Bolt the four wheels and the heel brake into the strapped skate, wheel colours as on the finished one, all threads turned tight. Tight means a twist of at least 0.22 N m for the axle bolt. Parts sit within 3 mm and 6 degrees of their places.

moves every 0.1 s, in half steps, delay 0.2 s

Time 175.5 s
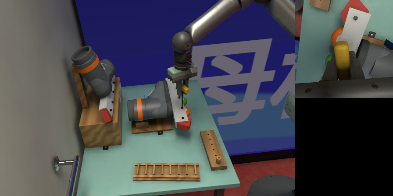C536 R523658477500600500403500476017e601565506

R500502500501606498500e499482467
R500502500500606500500
R500502500500606500500
R498502499501604498500
R498502499501604498500
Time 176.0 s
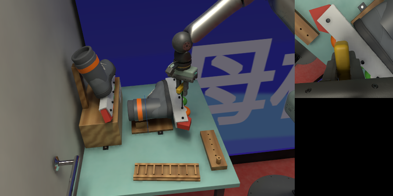C536 R523658477500600499429500571017e602559496

R500502500500606500500e501488472
R501502498502606501500
R500502500500606500500
R500502500500606500500
R500502500500606500500
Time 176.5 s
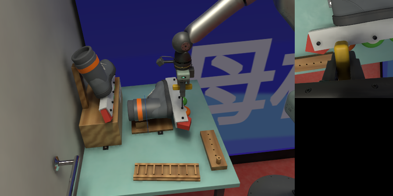C536 R523658477500600500522500597017e601555487

R500502500500606500500e497494473
R498502499501606498500
R498502499501606498500
R500502500500606500500
R501502498502606501500
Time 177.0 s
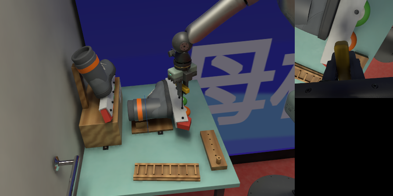C536 R523658477501600500595500532017e600553478

R502502501500604500500e498498475
R500502500500604500500
R500502500500606500500
R500502500501598498500
R500502500501560498500e496502489
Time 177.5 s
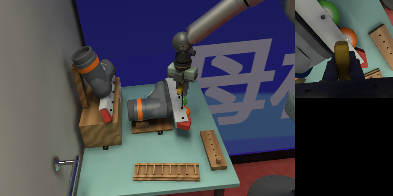C536 R523658477500600499577500436017e600553470

R500502500500522500500
hold
hold
R500494500501490498500
R502488501500476500500
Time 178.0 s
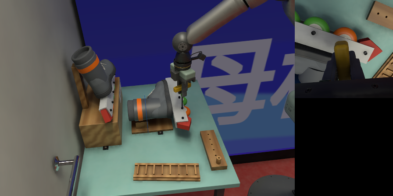C536 R523658477500600500547500412017e600553468

R500490500498444499500
R500496500498412499500
R500500500500398500500
R500498500500396500500
R498498499500394500500e504502532
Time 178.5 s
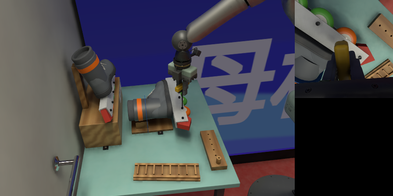C536 R523657477500600500585500447017e601552473

R500500500500394500500
R503500500500396500500
R500500500498396499500
R499502502498396499500
R500502500500394500500e503508534
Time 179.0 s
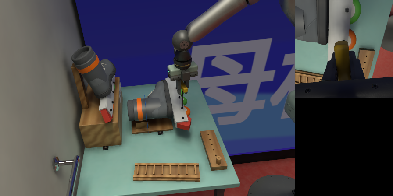C536 R523657476500600500590500544017e601553481

R501500498500394500500
R502500501500396500500
R500500500500396500500
R500498500500394500500
R500500500500394500500e501516538
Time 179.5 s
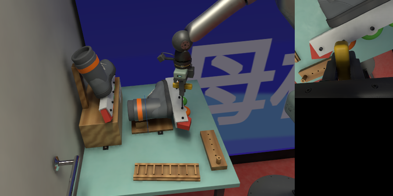C536 R523657477500600500511500599017e602555489

R499500502498396499500
R499500502498396499500
R500500500500394500500
R500500500500394500500
R500500500500400500500e498520536
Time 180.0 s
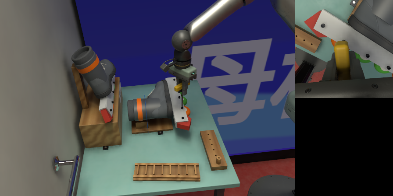C536 R523657477500600500421500562017e602560499

R500502500500426500500
R500504500500454500500
R500508500500478500500
R500512500
hold
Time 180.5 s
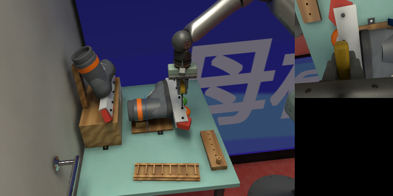C536 R523657477500600500400500496017e601564504

R500502500500500500500
hold
hold
R500502500500542500500
R500502500500586500500
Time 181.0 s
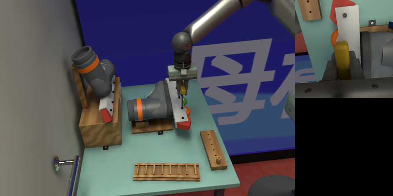C536 R523658477500600500400500495017e601564505

R500502500500600500500
R500502500500600500500e501484472
R500502500500600500500
R500502500500600500500
R500502500501600498500
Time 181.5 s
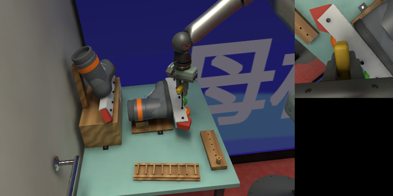C536 R523658477500600500427500569017e601559496

R500502500501600498500
R501502498502600501500e499490473
R501502498502600501500
R500502500500600500500
R499502502498600499500
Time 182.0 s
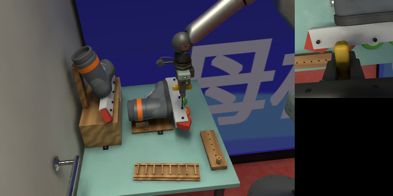C536 R523658477500600500515500599017e601555488

R500502500500600500500
R498502499501596498500
R498502499501574498500
R500502500500548500500
R500502500500538500500
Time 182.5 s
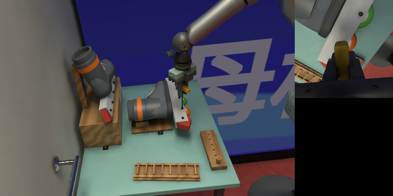C536 R523658477500600500588500548017e600554479

R500502500500536500500
R500502500500536500500e500498497
R500502500500534500500
R500502500500522500500
hold
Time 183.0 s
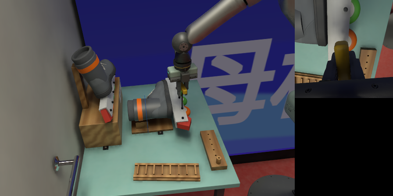C536 R523659477500600500599500514017e600553477

R500502500500504500500
hold
R500502500500500500500
R500502500500494500500
R500498500500488500500
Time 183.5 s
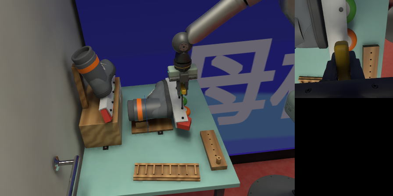C536 R523659477500600500600500508017e600553477

R500484500500490500500
R500470503500492500500
R501476511500482500500
R499494523500470500500
R497502540500464500500
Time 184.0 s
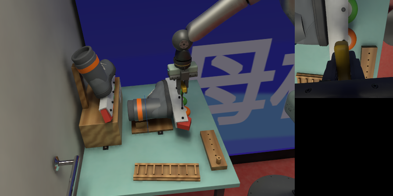C536 R523655477500600500599500517017e602552478

R497502556500464500500
R495502561500464500500
R496502560500464500500
R496502547500464500500
R498500530500460500500
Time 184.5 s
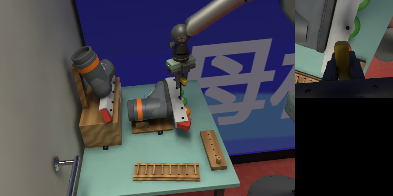C536 R522655490500600500587500549017e602554486

R498500514500438500500e504510530
R500500506500414500500e505510534
R500500503500404500500
R500500500500402500500
R500500500500402500500
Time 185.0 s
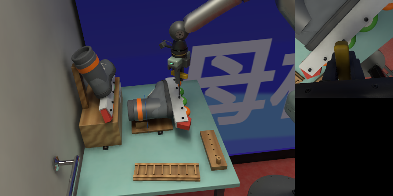C536 R522655496500600500544500590017e603557494

R500500500500400500500
R500500500500400500500e504514532
R500500500500402500500
R500500500500402500500
R501500498500402500500
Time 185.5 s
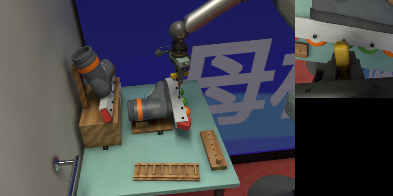C536 R522655496500600500452500588017e604560502

R500500500500402500500e504518532
R500500500500400500500
R499500502500400500500
R498500499500402500500
R500500500500402500500
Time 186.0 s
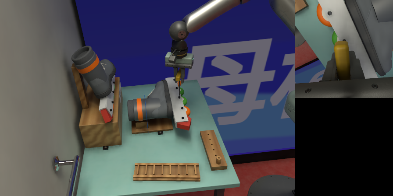C536 R522655496500600500401500512017e605564510

R498502499500406500500e501526533
R500506500500428500500
R500512500500454500500
R501512498500478500500
R500512500
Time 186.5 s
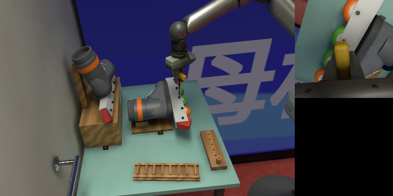C536 R521656496500600500423500437017e605570517

R500508500
R500504500500500500500
hold
R500502500
R500502500500508500500
R500502500500544500500
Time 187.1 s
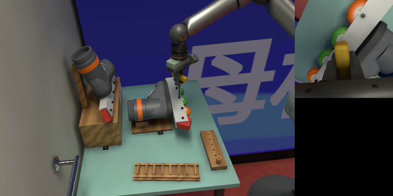C536 R521658496500600500427500432017e605570517

R500502500500584500500
R500502500500602500500
R500502500500604500500e497480473
R501502498500602500500
R501502498500604500500
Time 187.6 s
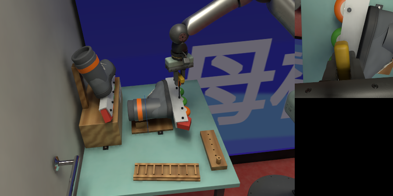C536 R522658496500600500401500489017e605566511

R501502498500604500500
R500502500498604499500
R500502500498604499500e494490474
R498502499501604498500
R498502499501604498500
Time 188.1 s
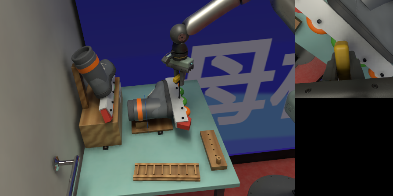C536 R522658496500600500437500578017e604560502

R500502500500604500500
R502502501499604502500
R500502500500602500500e495492475
R498502499501602498500
R500502500500604500500
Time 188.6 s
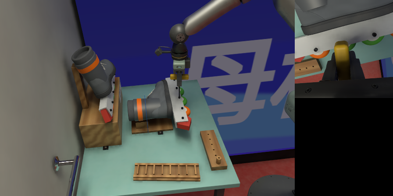C536 R522658496500600500531501595017e602557493

R500502500500604500500
R500502500500604500500
R500502500501604498500e494496476
R500502500501604498500
R500502500500604500500
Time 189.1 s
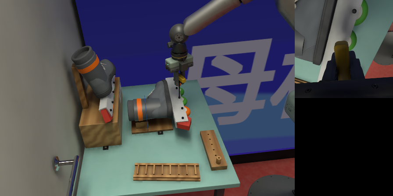C536 R521658496500600500597500525017e600556485

R502502501500604500500
R500502500501604498500
R500502500501602498500
R500502500501602498500
R502502501500596500500e494502479
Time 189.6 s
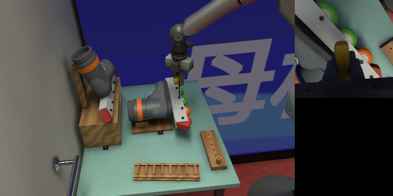C536 R521658496500600500573500432017e598555477

R502502501500560500500
hold
R500502500501502498500
hold
hold
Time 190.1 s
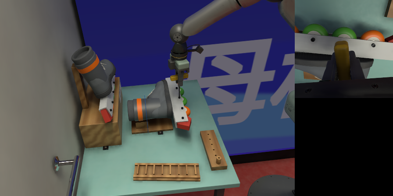C536 R521658496499600500526500403017e597555474

R502494501500492500500
R502488501500478500500
R500488500501446498500
R500496497501414498500
R500500500500400500500
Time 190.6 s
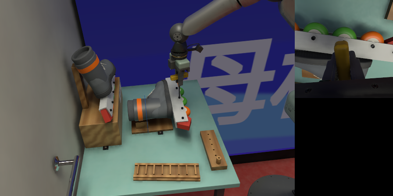C536 R522656496500600500538500408017e598555475

R499500502497400500500e508500533
R498500499498400499500
R500500500500398500500
R501500498500398500500
R500500500500398500500e507504532
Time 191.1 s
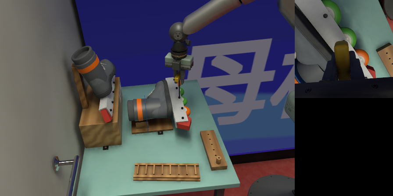C536 R521656496500600500597500477017e600555482

R500500500500398500500
R500498500500398500500
R500498500498398499500
R499500502498400499500
R502502501500400500500
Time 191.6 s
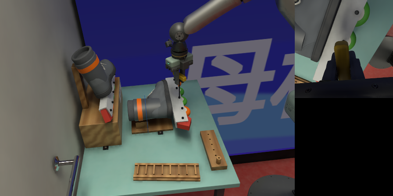C536 R522656496500600500573500569017e602556490

R501500498500398500500e508510533
R500500500500398500500
R499500502500398500500
R501500498500398500500
R500500500500398500500
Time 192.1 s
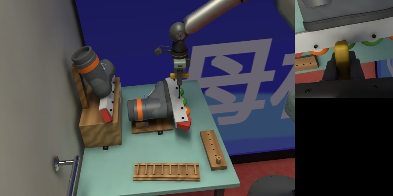C536 R522656496500600500484500599017e603559499

R499500502498398499500e504518535
R499500502498398499500
R500500500500400500500
R500500497500400500500
R500500500500398500500e504522535
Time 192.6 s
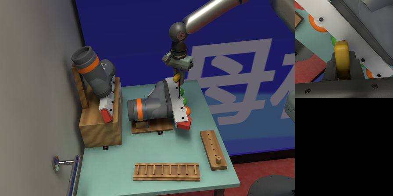C536 R521656496500600500409500542017e604563507

R500500503499398502500
R500500500500398500500
R500500497500404500500
R500502500500426500500
R500504503500452500500
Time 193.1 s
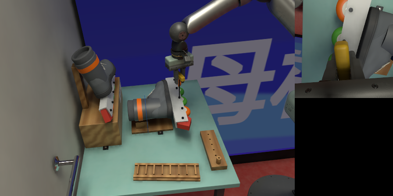C536 R521656496500600500414500448017e605569515

R500508500500478500500
R498510499
R501508498
R500504500500500500500
hold
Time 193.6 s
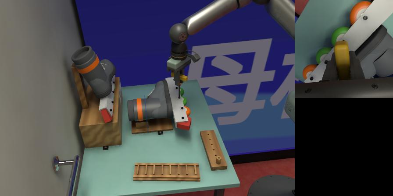C536 R521658496500600500434500425017e605570517

hold
R500502500500546500500e498496493
R500502500500590500500
R500502500500604500500
R500502500500606500500
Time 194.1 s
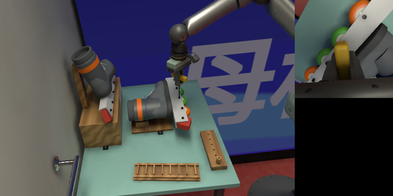C536 R521658496500600500418500442017e605569515

R502502501500606500500
R500502500501606498500
R500502500501606498500e494484471
R498502499501606498500
R500502500500606500500
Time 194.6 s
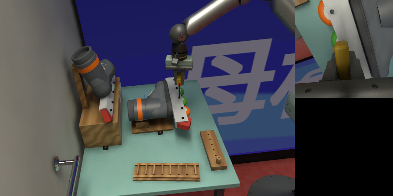C536 R521658496500600500408500539017e604563506

R500502500500606500500
R500502500500606500500
R500502500500606500500e495490472
R500502497503606500500
R500502500500606500500
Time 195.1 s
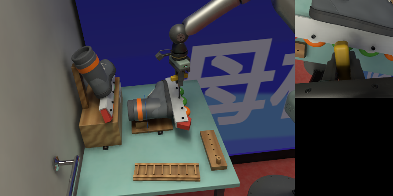C536 R522658496500600499485501599017e602559497

R500502500500606500500
R500502500500606500500
R500502500501606498500e492496475
R500502500500606500500
R500502500500606500500
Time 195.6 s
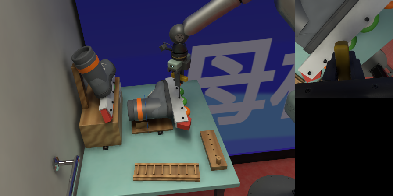C536 R521658496500600500577500564017e601556488

R500502500501606498500
R500502500501606498500
R502502501500606500500
R502502501500606500500e494500476
R500502500501606498500
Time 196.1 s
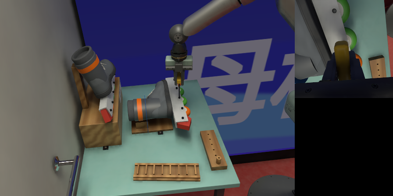C536 R521658496500600500595500468017e599555480

R500502500501604498500
R500502500501598498500
R500502500501562498500
hold
R502502501500502500500
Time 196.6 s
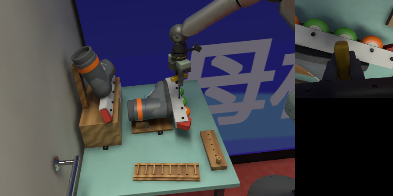C536 R521658496500600500530500404017e597556473

hold
R502500501500498500500
R500494500501490498500
R500488500501478498500
R500490500500446500500e507496519
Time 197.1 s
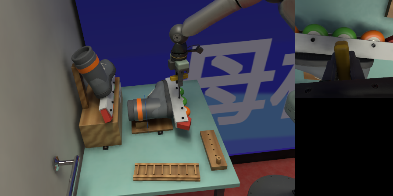C536 R521658496500600500527500404017e597555473

R500496500500414500500e508496531
R500498500500400500500
R498500499498398499500
R500500500498398499500
R500500500500400500500
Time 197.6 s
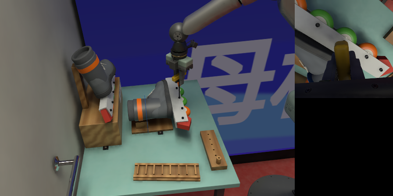C536 R521656496500600500582500443017e599555480

R503500500499400502500
R501500498500398500500
R500500500500398500500e507506532
R500500500500398500500
R499500502498398499500
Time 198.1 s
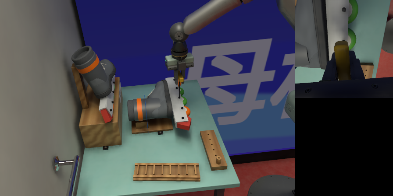C536 R522657496500600500593500536017e601555487

R498500499498398499500
R500500500500398500500
R502500501500398500500e508508533
R500500500500400500500
R499500502500400500500
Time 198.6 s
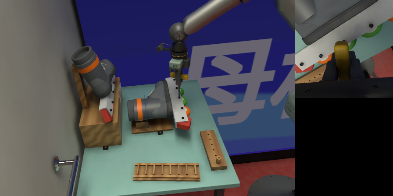C536 R522657496500600500522500598017e602557495

R501500498500398500500
R500500500500398500500
R500500500500398500500e506516536
R500500500500398500500
R502500501500400500500
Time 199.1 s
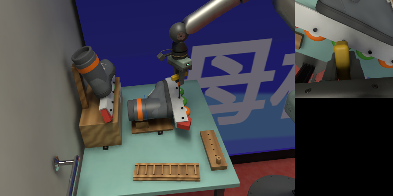C536 R521657496500600500431500573017e604561504

R500500500500398500500
R499500502498398499500
R499500502498400499500
R498500499500398500500e504526532
R498500499500402500500
